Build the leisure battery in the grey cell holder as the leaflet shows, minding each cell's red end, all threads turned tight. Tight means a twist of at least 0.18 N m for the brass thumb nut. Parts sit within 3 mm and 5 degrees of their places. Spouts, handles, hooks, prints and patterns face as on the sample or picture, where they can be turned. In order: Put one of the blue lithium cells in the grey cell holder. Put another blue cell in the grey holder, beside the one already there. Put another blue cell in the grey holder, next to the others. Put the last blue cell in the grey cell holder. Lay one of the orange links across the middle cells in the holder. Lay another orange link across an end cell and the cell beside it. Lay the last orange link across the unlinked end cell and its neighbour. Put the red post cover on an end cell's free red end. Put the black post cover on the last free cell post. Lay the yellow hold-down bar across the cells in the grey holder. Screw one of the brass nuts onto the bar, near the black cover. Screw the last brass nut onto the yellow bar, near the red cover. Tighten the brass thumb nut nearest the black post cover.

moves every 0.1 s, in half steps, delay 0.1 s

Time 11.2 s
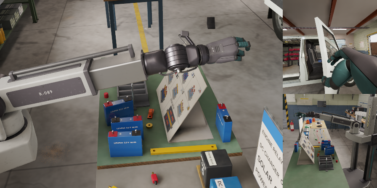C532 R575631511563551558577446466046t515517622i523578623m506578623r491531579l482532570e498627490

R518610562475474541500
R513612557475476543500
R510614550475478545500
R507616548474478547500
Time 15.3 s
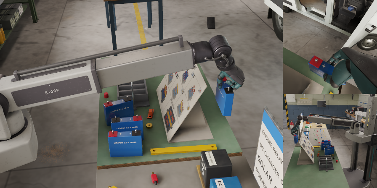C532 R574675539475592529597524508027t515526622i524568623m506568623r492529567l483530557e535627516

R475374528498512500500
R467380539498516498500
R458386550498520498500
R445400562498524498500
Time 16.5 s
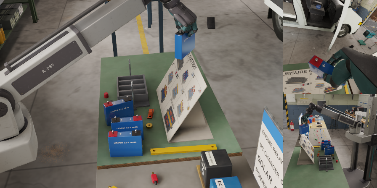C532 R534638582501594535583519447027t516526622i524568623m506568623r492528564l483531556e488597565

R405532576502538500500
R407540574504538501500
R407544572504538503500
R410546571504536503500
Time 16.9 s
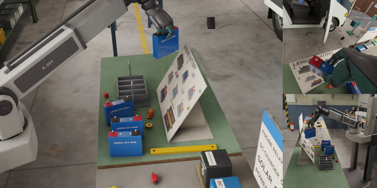C532 R514647598511593535565520427027t516526622i524568623m506568623r492528564l483531556e470605584

R410550569502536502500
R412554567502536502500
R412558567504536503500
R417562564504534503500
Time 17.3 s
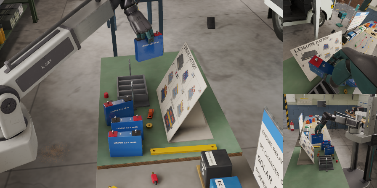C532 R496660613520593532544521413027t516526622i524568623m506568623r492528564l483531556e455615601

R421568560504532503500
R431576554504528503500
R438580545504524503500
R452578533502520502500
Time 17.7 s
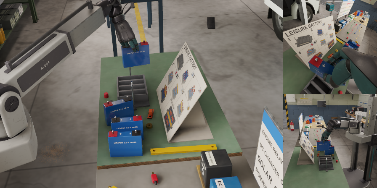C532 R483674624525592530526523406027t516526622i524568623m506568623r492528564l483531556e446625612

R466574523502514502500
R479566515502508502500
R489554508502504502500
R494540501502502500500
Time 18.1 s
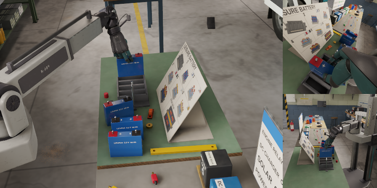C532 R476690629527592528517524404027t516526622i524568623m506568623r492528564l483531556e441639619

R496528497
R498512498
R500500498
hold
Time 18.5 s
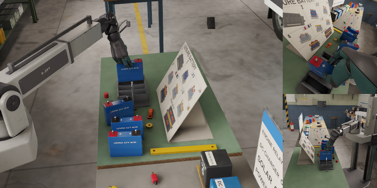C532 R475697629527592528517524404027t516526622i524568623m506568623r492528564l483531556e440646620

hold
hold
hold
R501490496
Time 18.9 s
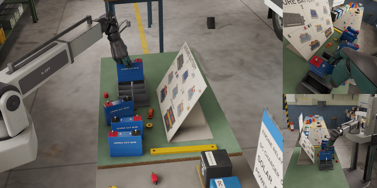C532 R475697629527592528517525405027t516526622i524568623m506568623r492528564l483531556e440646620

hold
hold
R501494496
hold
R502496498
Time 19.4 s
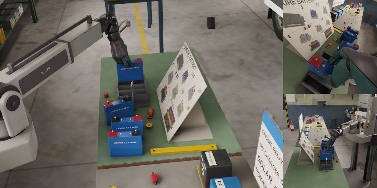C532 R475696629527592528517525405027t516526622i524568623m506568623r492528564l483531556e440646619

R504506503494502499500
R503520507490502496500
R501534506492502497500
R500542502
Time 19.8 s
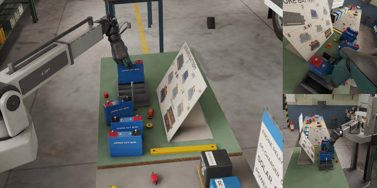C532 R476701630529593524516520403027t516526622i524568623m506568623r492528564l483531556e440651623

R500544498
R501542496
R501534496
R500524498
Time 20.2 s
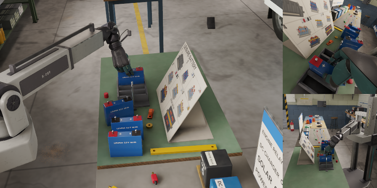C532 R476711630529593523516520403027t516526622i524568623m506568623r492528564l483531556e440659623

R500510498
R500504498
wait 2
R502506498t501518495i498490498m499491497r500500499
Rt499500500i500501500m500501500r500500501
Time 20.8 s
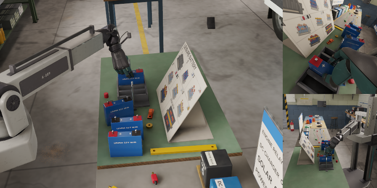C532 R476712630529593524516520403027t517525622i524568623m506567623r492528564l483531556e440660623

Rt500499500r499500500
R502504498m500501500r500500499
R502500498i500501500m500501500r500500499
R503494496t500500499i500501500m500501500
R506480491t500496499i500505500m500505500r500500501
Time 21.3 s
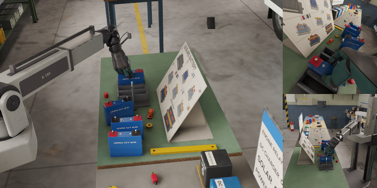C532 R476712630529593524516520403032t517522622i524569623m506569623r492528565l483531556e440660623

R511466480t500498499i500503500m500503500r500500503l500500502
R523458457496498501500t499497500i500505500m500506500r500501506l500499505
R537458435494494501500t499497500i500506500m500506500r500501506l499500506
R548462415494494501500t499497500i500505500r499502508l499501510
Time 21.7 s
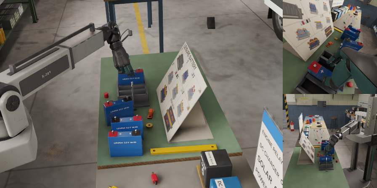C532 R479705624528593522517518403041t516518622i524574623m506574623r492529569l483531559e444654616

R551466399494492501500t499499500r499502507l500501509
R550472389492492501500l500501506
R547476382492492499500l500501503
R542482379492494499500r500500501l500501502
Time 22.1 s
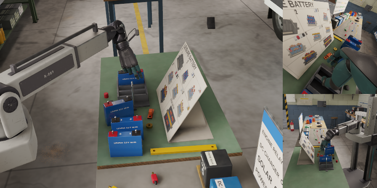C532 R489699603526594520522514403046t515516622i524578623m506578623r491531577l482532569e451649597

R538486378492494499500
R535490382490494498500
R534494388492494497500l500500501
R531494398492496497500
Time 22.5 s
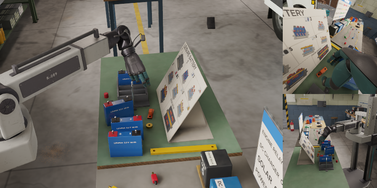C532 R496696578526595516527508404046t515517622i524578623m506578623r491531578l482532570e454648576

R526496411494496499500
R522498425494496499500
R520498438
R516498452496500499500
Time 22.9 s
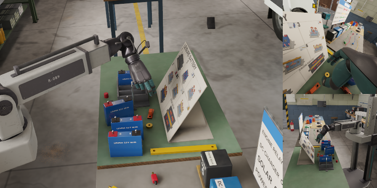C532 R501695560527596513530505405046t515517622i524578623m506578623r491531579l482532570e456648562

R512500465
R507500481498500500500
hold
hold
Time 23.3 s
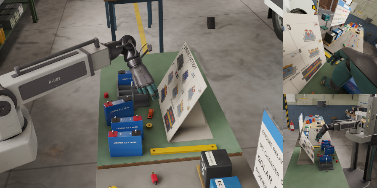C532 R503695553527596512531503405046t515517622i524578623m506578623r491531579l482532570e457648559

hold
hold
R502502500
R502504500
hold
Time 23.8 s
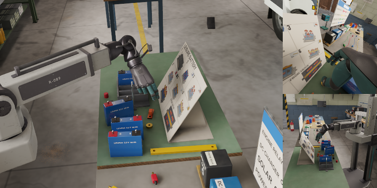C532 R503695554527596512530503405046t515517622i524578623m506578623r491531579l482532570e457648559

R502502500
hold
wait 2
B498504500
B494512500
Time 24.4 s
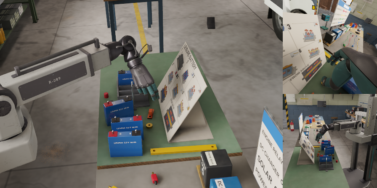C532 R503696554527596512530503405046t515517622i524578623m506578623r491531579l482532570e457649560

B490521500
R497498504 B486529500
B483536500
B480542500
